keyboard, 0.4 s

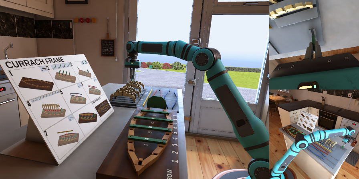R -9 229 1357, 0 100 0, -98 0 21, 7. Camera 309, 1 23 97, 100 -3 0

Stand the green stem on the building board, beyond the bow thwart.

> d2 r58 s60 x7
